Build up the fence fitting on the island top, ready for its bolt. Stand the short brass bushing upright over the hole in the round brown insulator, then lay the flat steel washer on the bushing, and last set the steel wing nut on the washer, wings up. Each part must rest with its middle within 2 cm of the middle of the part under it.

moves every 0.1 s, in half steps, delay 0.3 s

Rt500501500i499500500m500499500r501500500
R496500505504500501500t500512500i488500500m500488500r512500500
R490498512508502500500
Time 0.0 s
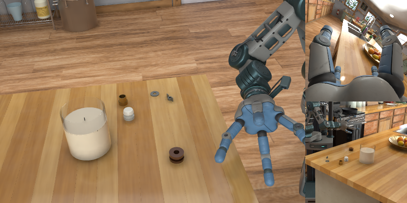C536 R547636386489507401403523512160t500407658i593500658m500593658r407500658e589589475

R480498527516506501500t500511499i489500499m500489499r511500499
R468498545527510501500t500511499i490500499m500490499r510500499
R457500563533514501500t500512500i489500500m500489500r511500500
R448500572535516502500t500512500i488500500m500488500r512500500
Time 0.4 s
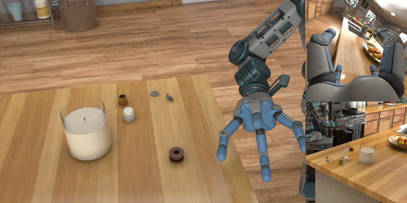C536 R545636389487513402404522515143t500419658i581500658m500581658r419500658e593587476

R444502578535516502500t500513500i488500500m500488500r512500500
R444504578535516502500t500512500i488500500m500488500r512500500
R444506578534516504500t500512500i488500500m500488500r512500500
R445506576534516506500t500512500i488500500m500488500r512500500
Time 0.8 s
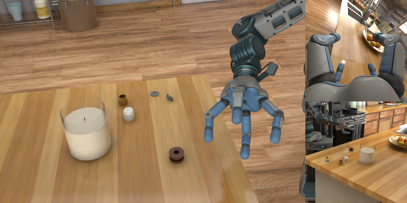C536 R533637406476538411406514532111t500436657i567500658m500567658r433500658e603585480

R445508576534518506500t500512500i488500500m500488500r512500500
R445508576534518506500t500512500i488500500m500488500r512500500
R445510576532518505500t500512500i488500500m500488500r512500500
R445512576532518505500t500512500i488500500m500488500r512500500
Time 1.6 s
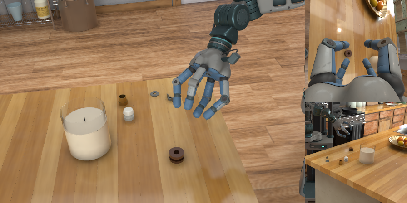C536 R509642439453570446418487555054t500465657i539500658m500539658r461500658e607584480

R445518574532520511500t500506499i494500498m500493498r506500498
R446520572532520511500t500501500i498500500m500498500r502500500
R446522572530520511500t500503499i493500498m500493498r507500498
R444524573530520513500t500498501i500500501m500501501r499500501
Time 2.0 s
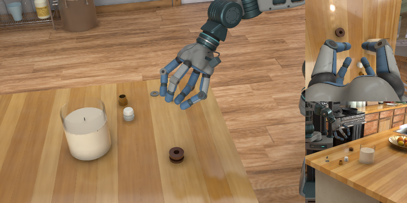C536 R499645454443575467426471561047t500468657i534500657m500534657r466500657e605584479

R444524571528518512500
R444528571522516510500
R442530573513514506500t500499500e447514510
R442532573503510497500i501500500
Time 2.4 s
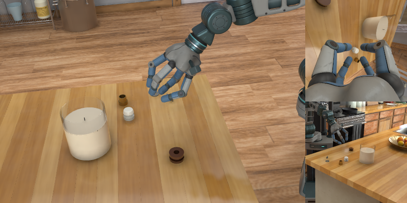C536 R487650470435575490437454562044t500468658i531500657m500531657r469500657e600584477

R440532570498506487500
R437536567497506474500
R439538561497506466500
R443536552498506464500
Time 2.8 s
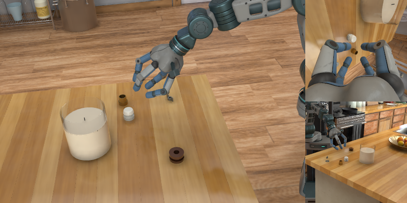C536 R475656485436577498440453565046t500468658i532500658m500532658r468500658e586588480

R458530538499506468500
R472520523500504477500
R487510511501502488500
R494504505
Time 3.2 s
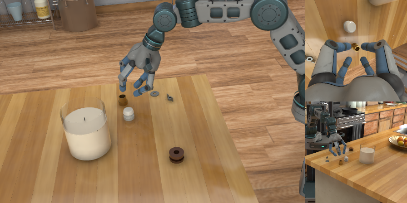C536 R464664496458591498433470568046t500467658i533500658m500532658r468500658e563600483

hold
hold
R500500500
R494510500
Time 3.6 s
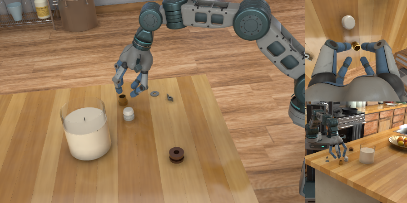C536 R463665498463593499432474569046t500467658i533500658m500532658r468500658e557604483

R487522501
R484530499
R484534497499500502500
R488530499
R490524499t500506500i494500500m500493500r507500500
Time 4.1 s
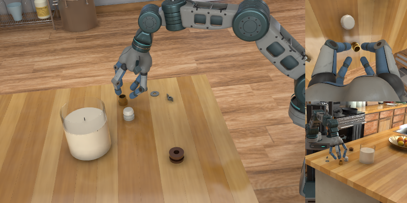C536 R461668498463593499432473569046t500467658i533500658m500532658r468500658e555606483

R494516498t500512500i488500500m500487500r513500500
R496510499t500513500i487500500m500487500r513500500
R498506499t500513500i487500500m500487500r513500500
Rt500507499i493500499m500493499r502500499
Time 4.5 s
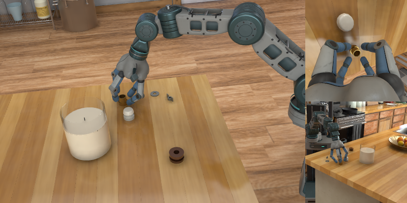C536 R458674498462593499433473569040t500471658i530500658m500529658r470500658e553608483

Rt500502498i495500497m500493496r505500497
Ri495500496r506500496
Ri496500496
Rr504500497
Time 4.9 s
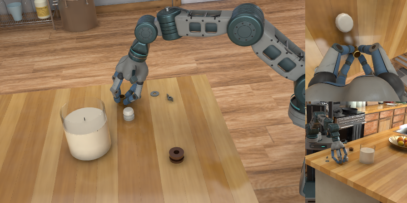C536 R458675498462592499433473569022t500480659i521500659m500522660r479500659e553608483

hold
hold
hold
R500490500
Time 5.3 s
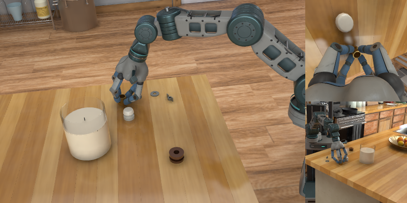C536 R458675498462592499433473569022t500480657i521500657m500521658r480500657e553608483

R502476499i496500499r503500500
R508456488500498500500
R518446474501496498500
R533444451501494496500
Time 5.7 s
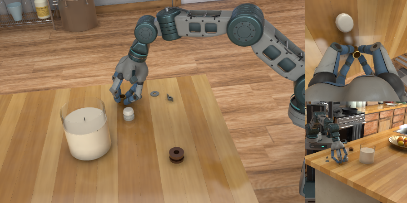C536 R458674497462593499433473569022t500480657i521500656m500520657r480500656e553608483

R547452432500490494500
R556460420500488494500
R560472415502488494500
R561480409502488494500
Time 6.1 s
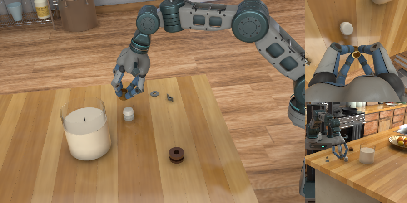C536 R463664490464593498430474566021t500480657i521500657m500520657r480500657e559600478

R562486408500488492500
R561490409500488492500e543478475
R561494409500488492500
R563498410500490492500
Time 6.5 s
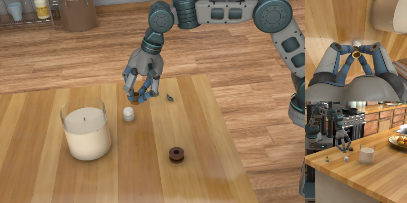C536 R476658472467594496423476560021t500480657i521500657m500520657r480500657e570592471

R562500408500488494500
R560504409500488494500
R558506413500490494500
R551508423502492494500
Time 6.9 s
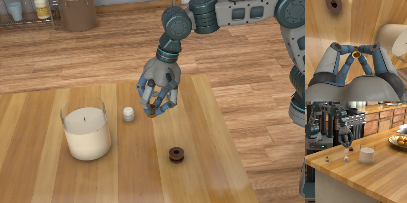C536 R489657453472596494418480553021t500480657i521500657m500520657r480500657e579588466

R544508436
R533508451
R523508469i498500499m500496498
R511506482
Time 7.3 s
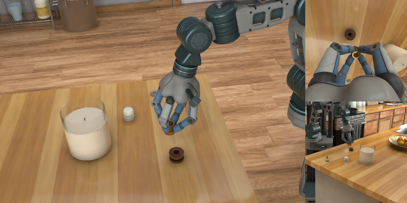C536 R500659435476597493414482547021t500480657i521500657m500520657r480500657e585586462

hold
Ri497500499
hold
hold
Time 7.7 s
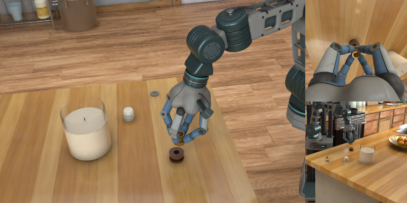C536 R504660429476597493414482547021t500480657i521500657m500520657r480500657e586585461

R496508501
R490520499
R488528499
R492530498
R496526499498500499500
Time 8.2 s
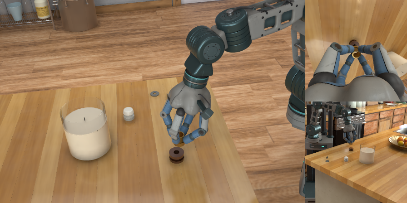C536 R503662429476597493414482547021t500480657i521500657m500520657r480500657e585586460

R498520499
R499514502
R500510500i498500499m500497499r502500499
Rt500501500i499500500m500499500r501500500
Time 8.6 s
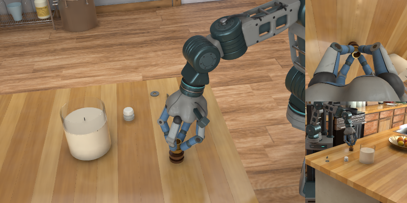C536 R502667429477597492414483547021t500480657i521500657m500520657r480500657e582586460

Rt500499500i501500500m500501500r499500500
Rt500496500i503500500m500503500r496500500
Rt500494500i505500500m500505500r494500500
Rt500492500i508500500m500508500r491500500
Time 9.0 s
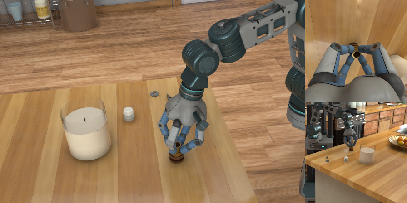C536 R502669429477597492414483547022t500480657i521500657m500521658r480500657e582586460

Ri506500500r494500500
Rm500504500r496500500
Ri501500500
hold
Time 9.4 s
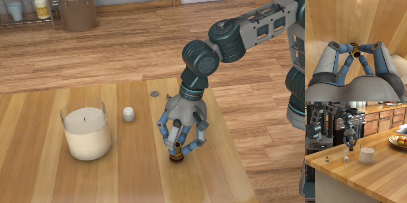C536 R502669429477597492414483547035t500472657i527500657m500527658r473500657e582586460

hold
R500492500
R501480504501500502500
R498466514508500509500
R496460528514502517500
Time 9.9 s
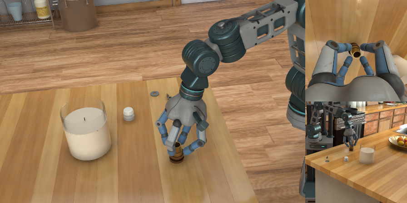C536 R502668429477597492414483547040t500470657i529500657m500529658r471500657e582586460

R492466550518502524500
R488478569521504529500
R485488581525506530500
R484494583527504531500
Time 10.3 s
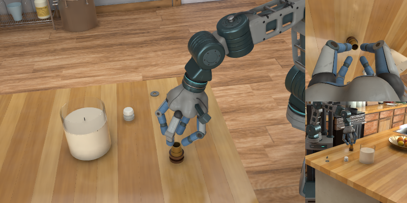C536 R501661435466594500416470546040t500470657i529500657m500529658r471500657e588585461

R484500583525504530500
R484504585521504529500
R484506585515504521500
R484508585509502511500
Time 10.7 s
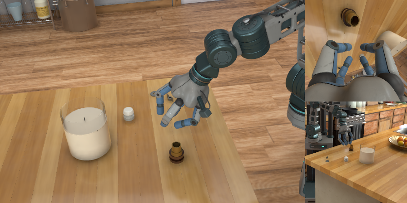C536 R497659452447583517427446541040t500470657i529500657m500529658r471500657e595584465

R481510586501500496500
R480510584494500484500
R478512583489500474500
R478514583487500467500
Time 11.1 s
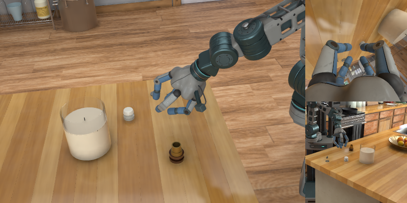C536 R493661470441578523432437538040t500470657i529500657m500529658r471500657e596584469

R479516586485500465500
R478518583485500465500
R478520583485500465500
R479524581485500465500
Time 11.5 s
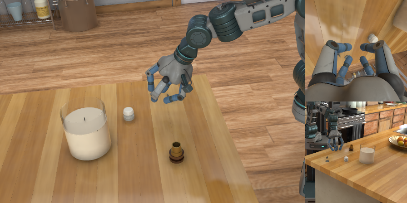C536 R489664487460590515420458543040t500470657i529500657m500529658r471500657e585587474

R481526574487500465500
R482526561487500465500
R486522540489500474500
R491518523494500484500
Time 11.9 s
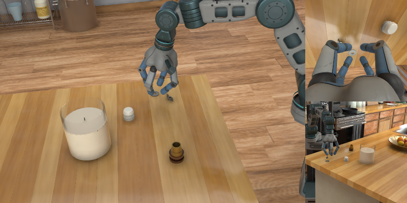C536 R486669504485599505412485546040t500470657i529500657m500529658r471500657e565598482

R497508510498500493500
hold
hold
hold
